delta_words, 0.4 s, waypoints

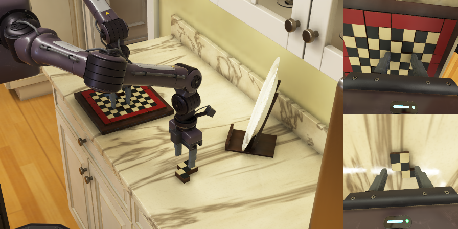R 44 1043 1324, 0 100 0, 57 0 -82, 61. L -181 1054 1657, 0 100 0, -88 0 -48, 46. Base. Camera 1096, 0 55 83, 100 0 0

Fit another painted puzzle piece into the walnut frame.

R left 1 down 28 near 1 close 25 L right 0 open 15 B500501500
